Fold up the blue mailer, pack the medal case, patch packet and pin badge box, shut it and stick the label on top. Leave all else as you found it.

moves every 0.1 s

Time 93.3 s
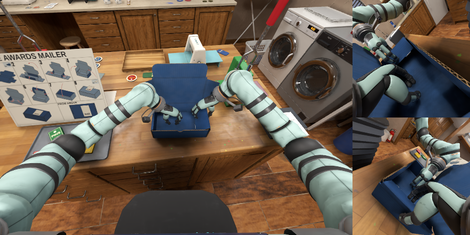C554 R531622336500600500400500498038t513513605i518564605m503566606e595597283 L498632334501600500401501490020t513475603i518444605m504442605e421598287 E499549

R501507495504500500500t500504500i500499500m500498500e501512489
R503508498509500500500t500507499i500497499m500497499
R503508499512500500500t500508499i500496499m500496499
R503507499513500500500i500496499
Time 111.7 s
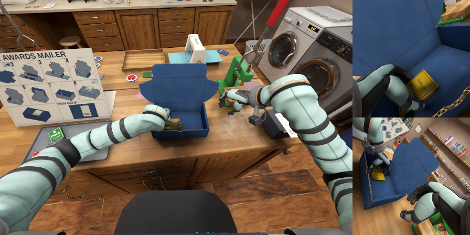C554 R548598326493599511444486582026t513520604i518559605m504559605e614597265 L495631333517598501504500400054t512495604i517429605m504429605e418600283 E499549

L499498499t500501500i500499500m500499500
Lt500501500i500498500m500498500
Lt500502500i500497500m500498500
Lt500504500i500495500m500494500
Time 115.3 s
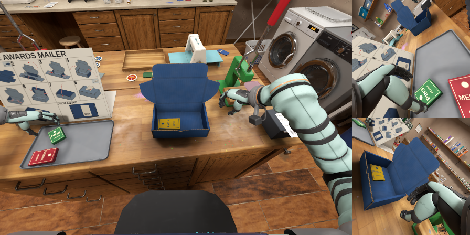C554 R548597326493599511444486582026t513520604i518559605m504559605e614596265 L373618317501600500426501433066t513500604i518422605m504421605e370574232 E499549

hold
hold
hold
L502499500
hold
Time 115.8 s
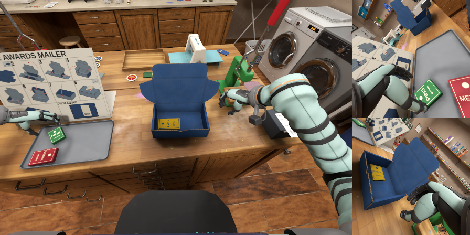C554 R548597326493599511444486582026t513520604i518559605m504559605e614596265 L374618317501600500426501433066t513500604i518422605m504421605e370574233 E499549

L501498499
hold
hold
L501514498500500501500i500499500
L501528498500501501500
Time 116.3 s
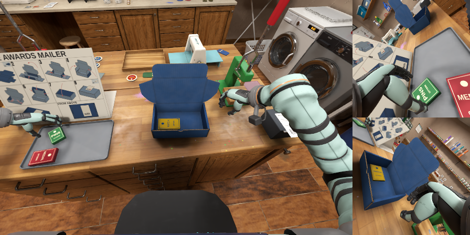C554 R548597326493599512444486582026t513520604i518559605m504559605e614596265 L373623317500600500426500433066t513500604i518422606m504421605e371575233 E499549

L501524499500501501500
L501515499
L501511499
L501509499
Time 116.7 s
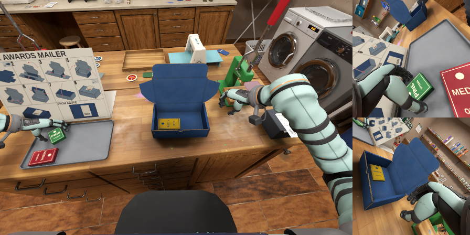C554 R548597326493599511444486582026t513520604i518559605m504559605e614596265 L374630317500600500425500433066t513500604i518421606m504421605e373580233 E499549

L501505499
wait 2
Lt500495500i500504500m500505500
hold
Lt500495500i500504500m500505500
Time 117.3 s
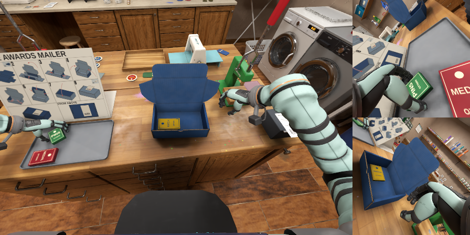C554 R548597326493599511444486582026t513520604i518559605m504559605e614596265 L374631317500600500425500433061t513497604i518424606m504424605e373581234 E499549

Lt500495500i500504500m500505500
Lt500495500i500504500m500505500
Lt500495500i500504500m500505500
Lt500496500i500504500m500505500
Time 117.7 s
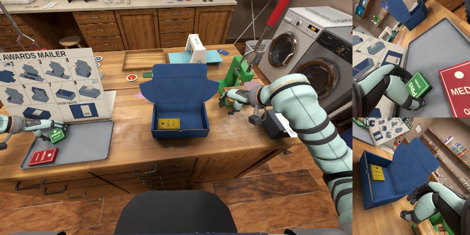C554 R548597326493599511444486582026t513520604i518559605m504559605e614596265 L374631317500600500425500433050t513491604i517428605m504430605e373581234 E499549

Lt500496500i500505500m500505500
Lt500501500m500500501
Li500505500m500499500
Li500501500
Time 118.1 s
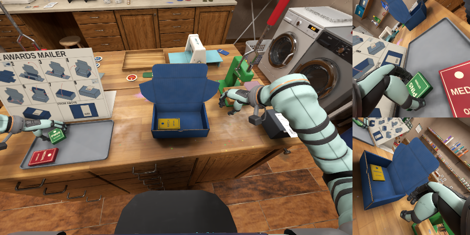C554 R548597326493599511444486582026t513520604i518559605m504559605e614596265 L373631317500600500425500433049t513492604i517431605m504431605e373581234 E499549

Lt500493500i500502500m500502500
Lt501485499i500506500m500505500
Lt501481498i500510499m500506499
Lm500506499
Li500512498m500508498
Lm500507499
hold
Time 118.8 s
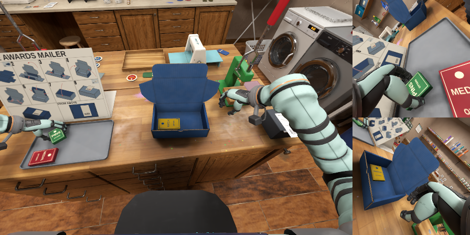C554 R548597326493599511444486582026t513520604i518559605m504559605e614596265 L374631317500600500425500433045t513489605i518432605m504432605e373581234 E499549

Lt501483497i500511499
L500487499
L500465499
L509455500500501500500
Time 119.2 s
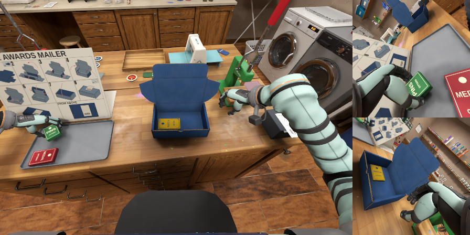C554 R548597326493599511444486582026t513520604i518559605m504559605e614596265 L374622317499600500425500433045t513489605i518432605m504432605e372577233 E499549

L524461502500503500500
L538473504500505500500
L547486506500507500500
L551494507500508499500
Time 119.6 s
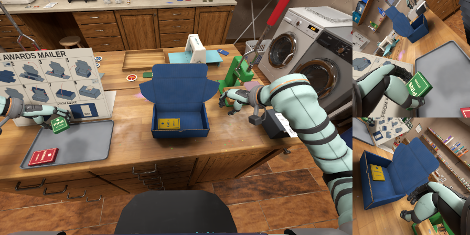C554 R548597326493599511444486582026t513520604i518559605m504559605e614596265 L391613320498600500420499440045t513489605i518432605m504432605e370571235 E499549

L552496507500508499500
L553496507500508499500
L553496507500508499500
L553496507500508499500e510513526
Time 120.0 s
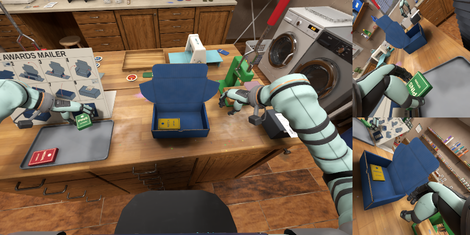C554 R548597326493599511444487582026t513520604i518559605m504559605e614596265 L414612323499600499413499450045t513489605i518432605m504432605e371573243 E499549

L553496507501508499500e512515528
L553495507501508499500e514512531
L553496507500507499500e517512533
L553495507500507499500
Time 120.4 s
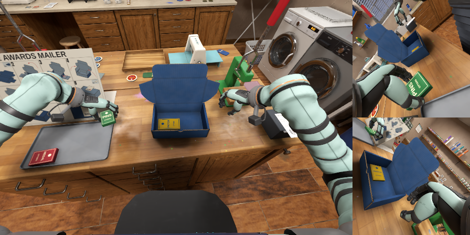C554 R548598326493599511444486582026t513520604i518559605m504559605e614597265 L437611327499600499408499460045t513489605i518432605m504432605e377579257 E499549

L553496507500508499500
L553496507501508500500
L553496507501508500500
L553496506501508499500
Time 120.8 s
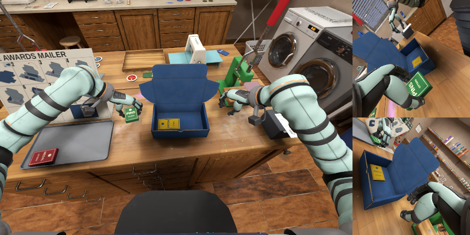C554 R548598326493599511444486582026t513520604i518559605m504559605e614597265 L460610330499600500404499472045t513489605i518432605m504432605e388582272 E499549

L552496506501509499500e535509533
L553497505500510499500e538508532
L553498504500511499500e540505530
L550503502501511500500e541505525
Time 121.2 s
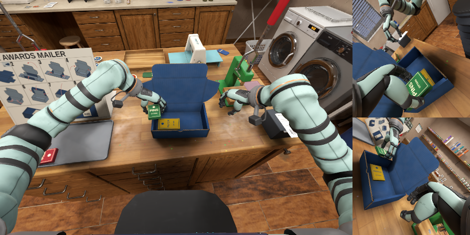C554 R548597326493599511444486582026t513520604i518559605m504559605e614596264 L483609332499600499401499487045t513489605i518432605m504432605e404584286 E499549

L547511501501511500500
L534524501501508499500
L516539500501504499500
L503538499
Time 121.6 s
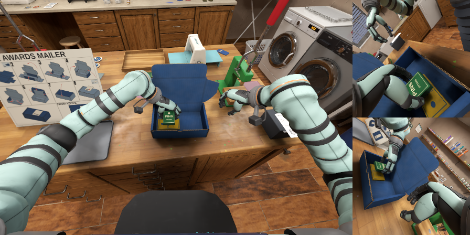C554 R548598326493599511444486582026t513520604i518559605m504559605e613597264 L495622333499600500400499497045t513489605i518432605m504432605e416590290 E499549

L499524499
L499513498
L499509498
L499507499
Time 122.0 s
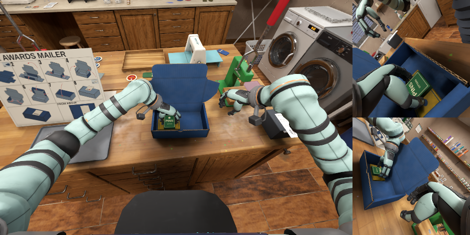C554 R548598326493599511444486582026t513520604i518559605m504559605e614597264 L495629333500600500400500497045t513489605i518432605m504432605e418595287 E499549

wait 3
Lt500491499i499505499m500503499
Lt500501500i500501500m500501500
Li500499500m500499500
Lt500501500i500498500m500498500
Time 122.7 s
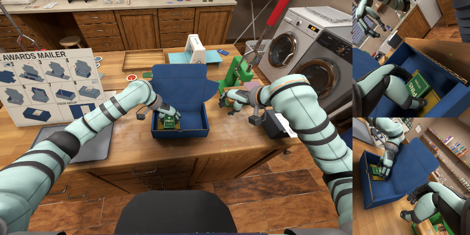C554 R548598326493599511444486582026t513520604i518559605m504559605e614597265 L495629333500600500400500497048t513492604i518432605m504431605e418595287 E499549

Lt500501500i500497500m500497500
Lt500502500i500496500m500496500
Lt500505500i500493500m500494500
Li500493500m500493500
Li500493500m500494501
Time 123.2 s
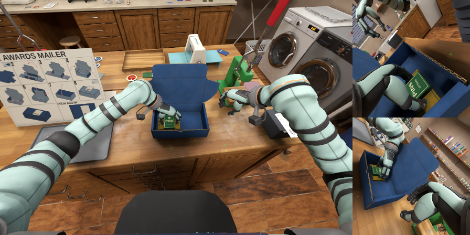C554 R548598326493599511444486582026t513520604i518559605m504559605e614597265 L495629333500600500400500497058t513496605i518426605m504425605e418595287 E499549

Lt500501500i500495500
L500488499t500499500
L499466499i500501500
L491454498i500503500m500501500
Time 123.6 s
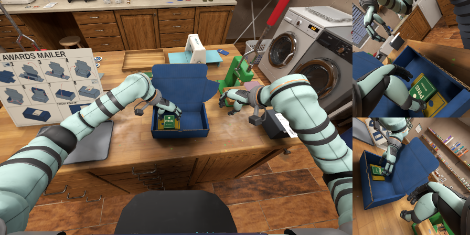C554 R548598326493599511444486582026t513520604i518559605m504559605e614597264 L494620333500600501400500497061t513496604i518423605m504423606e416592289 E499549

L476457496m500503500e480479504
L462468495e472485494
L451483493499499500500
L446493491499496500500
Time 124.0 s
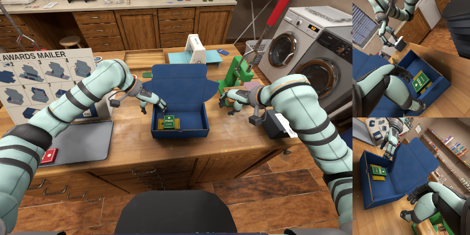C554 R548598326493599511444486582026t513520604i518559605m504559605e614597264 L477609331500600501400500495058t513496604i518425605m504425606e404584286 E499549

L446497488499491500500
L450500486499487500500
L455502485499484500500e467498463
L460502485500481501500e471498462
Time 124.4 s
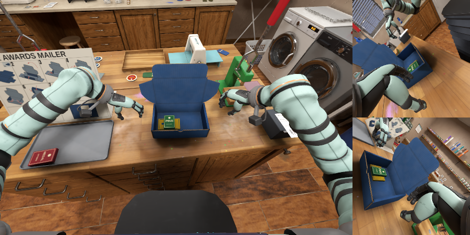C554 R548598326493599511444486582026t513520604i518559605m504559605e614597264 L456609325500600500404500474058t513496604i518425605m504425606e387582271 E499549

L463502485500481501500
L463503485499482500500
L463503485499481500500
L464503485500481500500
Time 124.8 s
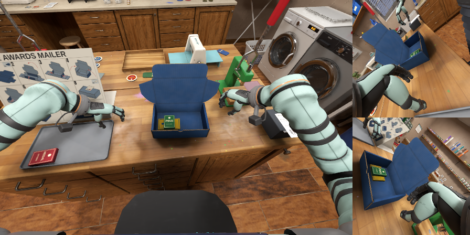C554 R548598326493599511444486582026t513520604i518559605m504559605e614597265 L439611319500600500416500447058t513496604i518425605m504425606e376579253 E499549

L464503485500482501500e485489462
L464502485500481501500
L465502485500481500500
L465503485500482500500
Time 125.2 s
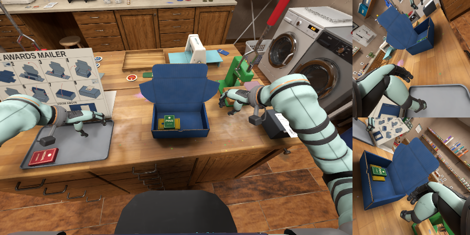C554 R548597326493599511444486582026t513520604i518559605m504559605e614597265 L423612313500600501434501425058t513496604i518425605m504425606e370572235 E499549

L464503485500481501500e496490465
L463503486499481501500e498494466
L464503486499481500500
L464503485500481501500
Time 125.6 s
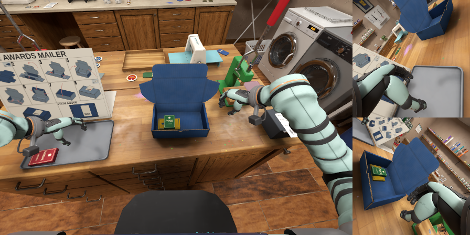C554 R548598326493599511444486582026t513520604i518559605m504559605e614597265 L407614307500600500459500409058t513496604i518425605m504425606e369569220 E499549

L464502485500481501500
L464502485500481501500
L464503485500481501500
L464503485500481501500e508508476
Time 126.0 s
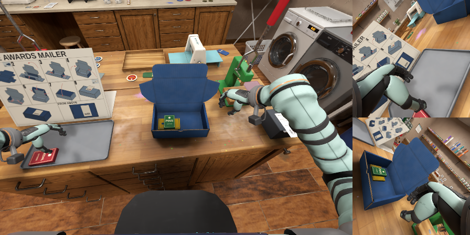C554 R548598326493599511444486582026t513520604i518559605m504559605e614597265 L391616300500600500486500401058t513496604i518425605m504425606e371570207 E499549

L464503485500481501500e509510479
L464503485500481500500
L464503485499481500500
L473502488499485501500
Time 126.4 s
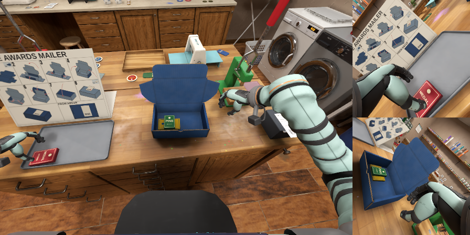C554 R548598326493599511444486582026t513520604i518559605m504559605e614597265 L375618294500600500515500401058t513496604i518425605m504425606e375572198 E499549

L488501494500492501500
hold
hold
hold
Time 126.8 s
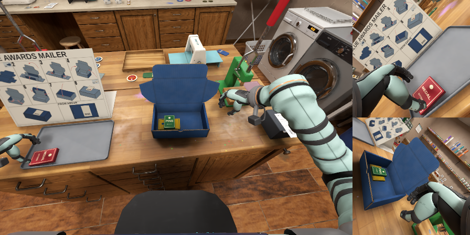C554 R548598326493599511444486582026t513520604i518559605m504559605e614597265 L373618294499600500519500402058t513496604i518425605m504425606e376573197 E499549

L498506503500499500500
L495514507500498500500
L495516508500497500500
L495515507500497500500
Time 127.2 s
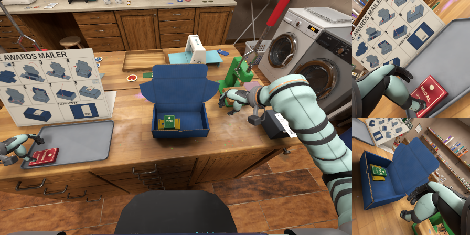C554 R548598326493599511444486582026t513520604i518559605m504559605e614597265 L371624297500600500522500402058t513496604i518425605m504425606e375576200 E499549

L497512504500498500500
L500508501
L501506499
L501505499
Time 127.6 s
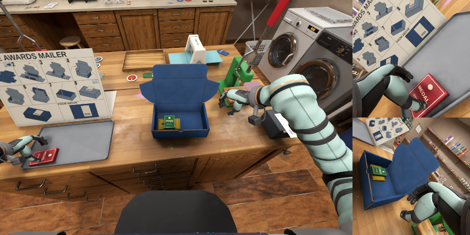C554 R548598326493599512444486582026t513520604i518559605m504559605e614597265 L370628298500600500523500403058t513496604i518425605m504425606e376579202 E499549

L500503503
L498503507t500499500
L497502509
L497502511t501494500
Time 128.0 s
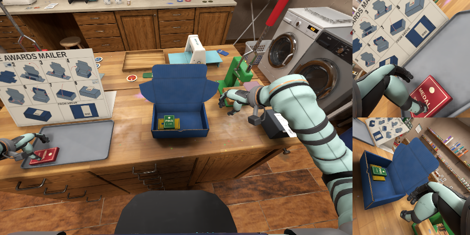C554 R548598327493599512444486582026t513520604i518559605m504559605e613597265 L369629301500600499523499403063t512501604i518425605m504425606e374579205 E499549

L497502511t501493500
L497501510t501492501
L498496506t501491501
L500489500
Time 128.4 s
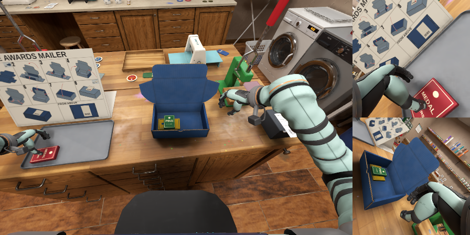C554 R548598326493599511444486582026t513520604i518559605m504559605e614597265 L369628304500600499523499403056t513494605i518425605m504425606e374579209 E499549

L502480491t500496500
L504476484t500502500
L504483487
hold
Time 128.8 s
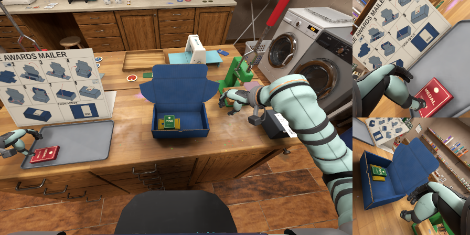C554 R548598326493599512444486582026t513520604i518559605m504559605e614597265 L370621300500600500523500403056t513494605i518425605m504425606e373574204 E499549

hold
hold
hold
hold
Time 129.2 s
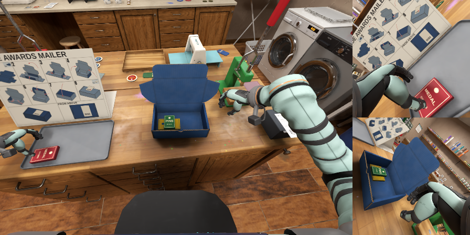C554 R548598326493599511444487582026t513520604i518559605m504559605e614597265 L370621300500600500523500403057t513495605i518425605m504425606e374574204 E499549

L505508492501501500500t500504499i500497500m500497499
L509518486501502500500e510517487
L506518490500502500500t500504500m500497500
L502513496
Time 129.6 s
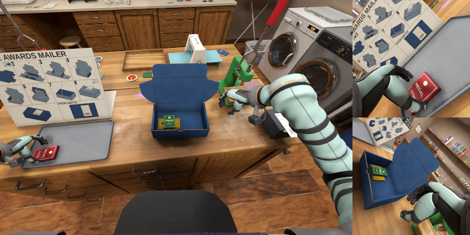C554 R548597326493599512444486582026t513520604i518559605m504559605e614597265 L372627297500600500521500402064t513499604i518423605m504422605e376579200 E499549

L501511499
L501510500
L501505500
L501500499
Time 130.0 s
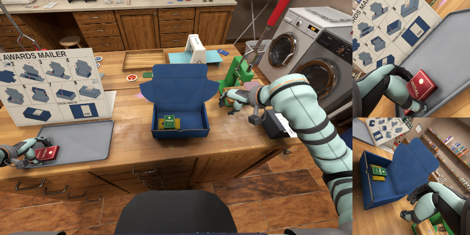C554 R548598326493599511444486582026t513520604i518559605m504559605e614597265 L372631297500600500521500402064t513499605i518423605m504422605e377581200 E499549

hold
hold
Lt500498500i500504500m500503500
Lt500496500i500506500m500505500
Li500506500
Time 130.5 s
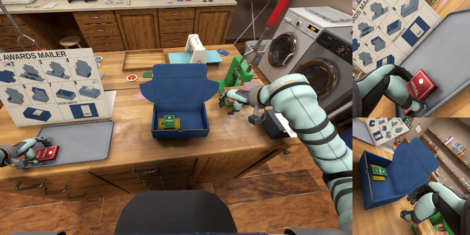C554 R548598326493599511444486582026t513520604i518559605m504559605e614597265 L372631297500600500521500402059t513497605i518427605m504424605e377581200 E499549

Lt500496500i500506500m500505500
Lt500496500i500506500m500505500
Lt500501500i500501500m500505500
Lm500505500
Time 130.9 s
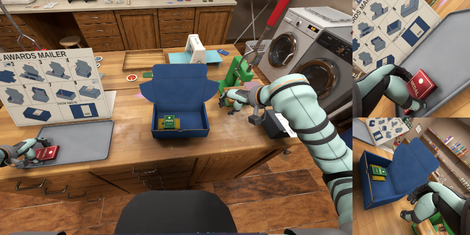C554 R548598326493599511444486582026t513520604i518559605m504559605e614597265 L372631297500600500521500402055t513497605i518430605m504429605e377581200 E499549

Lm500505500
Lm500505500
Lt500495500i500503500m500501500
Lt500488500i500507500m500502500
Lt500482499i500511499m500503499
Lt500482499m500504499
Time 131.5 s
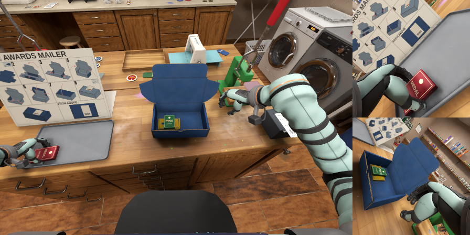C554 R548598326493599511444486582026t513520604i518559605m504559605e614597265 L372631297500600500521500402052t513495605i518431605m504431605e377581200 E499549

Lt501482499i499512499m500507499
hold
hold
L500476499
L502455499
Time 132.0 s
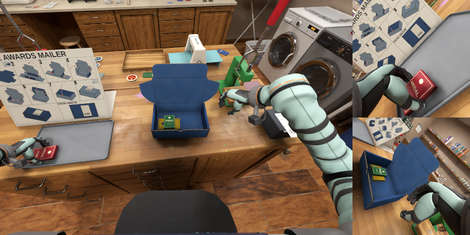C554 R548598326493599511444486582026t513520604i518559605m504559605e614597265 L372627296500600500521500402051t513495605i517432605m503431605e376579200 E499549

L515456504
L529466509500501500500
L540479514500502500500
L546490516500502500500e492495528
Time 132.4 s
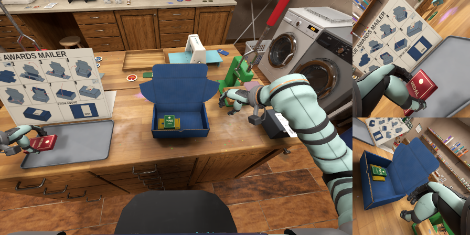C554 R548598326493599512444486582026t513520604i518559605m504559605e614597265 L383613301500600500520500402051t513495605i517432605m503431605e372570206 E499549

L548495517500502500500
L549496518500502499500
L549495518500502499500
L548494519501502499500e499502548
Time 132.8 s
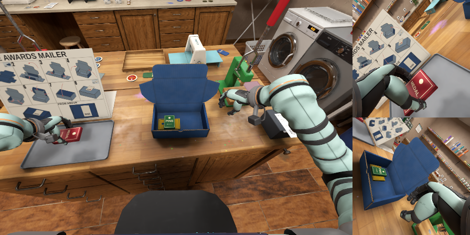C554 R548598326493599511444487582026t513520604i518559605m504559605e614597265 L405612309500600500517500401051t513495605i517432605m503431605e369567223 E499549

L548495521501502499500e505515551
L548495521500502499500e510522553
L550495518500503499500e517526553
L552495514e522527552
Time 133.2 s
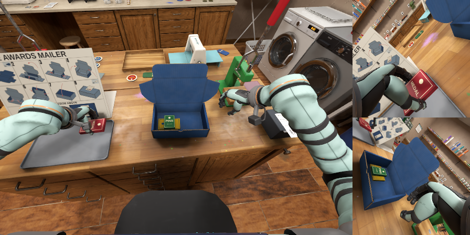C554 R548598326493599511444487582026t513520604i518559605m504559605e614597265 L426611318500600500514500401051t513495605i517432605m503431605e373575246 E499549

L552495512501502500500e527524551
L550495513501502500500e531520549
L549495515500502499500e535516546
L549495515500503499500
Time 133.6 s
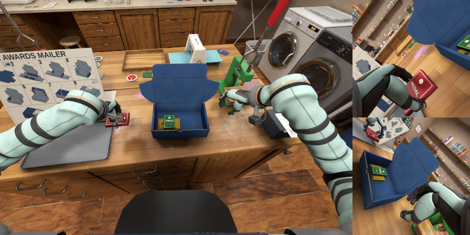C554 R548598326493599511444486582026t513520604i518559605m504559605e614597265 L448609324500600500512500401051t513495605i517432605m503431605e386584268 E499549

L549495515
L550496515500502500500
L550496511500502500500
L550497506501502499500
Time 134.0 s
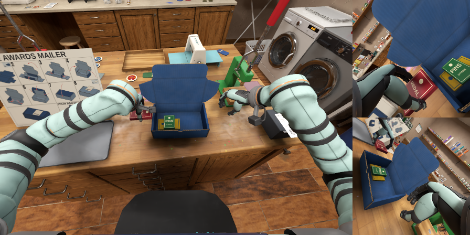C554 R548598326493599511444486582026t513520604i518559605m504559605e614597264 L470608331499600500509500400051t513495605i517432605m503431605e404587285 E499549

L551498503501502499500
L551498501
L551498500500502499500e547503516
L551498500
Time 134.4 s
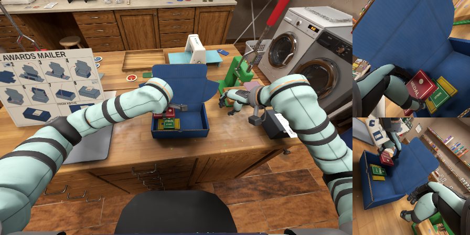C554 R548598326493599511444486582026t513520604i518559605m504559605e614597264 L493608333499600500506500400051t513495605i517432605m503431605e425587295 E499549

R499498499 L551499500500501499500
L549501500500502499500
L541511500
L532525500501501499500
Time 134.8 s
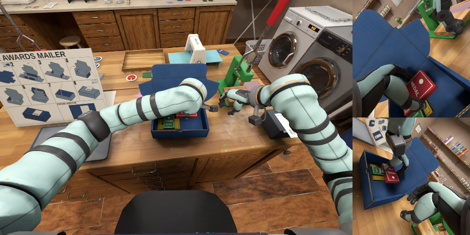C554 R548598326493599511444486582026t513520604i518559605m504559605e613596265 L514610333499600500504500400051t513495605i517432605m503431605e444586298 E499549

L517538500
L503544499
L497533499
L497518499
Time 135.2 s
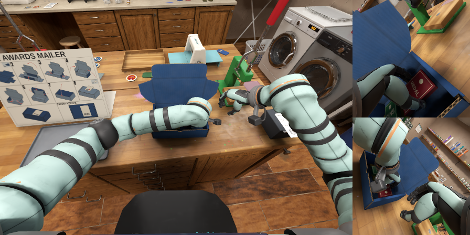C554 R547598326493599511444486582026t513520604i518559605m504559605e613596265 L519627333499600500503501400051t513495605i517432605m503431605e447591295 E499549

L498510499
L499508499
L498504499500500499500
L498500499
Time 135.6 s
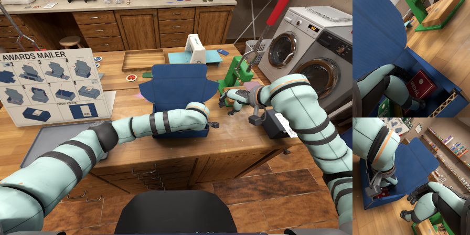C554 R548598326493599511444486582026t513520604i518559605m504559605e613597265 L519631333500600500503500400051t513495605i517432605m503431605e446593294 E499549

hold
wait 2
Lt500482498m500506499
L498498499
hold
